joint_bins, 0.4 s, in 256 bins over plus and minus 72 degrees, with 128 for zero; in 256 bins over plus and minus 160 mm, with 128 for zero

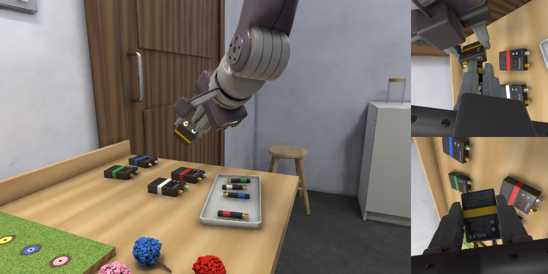R joints -9 64 22 70 149 19 115, 637 -58 110, 60 27 -75, -73 -21 -65, 44. L joints -10 54 41 72 144 47 108, 579 -3 138, 64 -56 -53, -49 23 -84, 9. Torso joints 823. Camera 350 485 228, 40 -89 -22, -91 -41 -1

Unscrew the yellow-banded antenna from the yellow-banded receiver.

128 128 128 128 128 128 128 93 128 132 120 135 131 130 209 0 128
